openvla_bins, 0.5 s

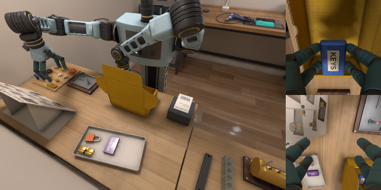R -419 -109 639, 3 67 74, 34 -70 62, 80, tips 19 -48 131, 19 48 131, -19 48 131, -19 -48 131. L -91 -49 772, 3 67 74, -44 68 -59, 40, tips 19 28 130, 19 -28 131, -19 -28 131, -19 28 131. Base. Camera 647, -3 -67 -74

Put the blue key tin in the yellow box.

128 128 128 128 128 128 181 128 128 128 128 128 128 128 128 128 128 128 128 130 164 168 128 128 128 57 128 128 128 128 128 128 128 128 128 128 128 128 128 128 128
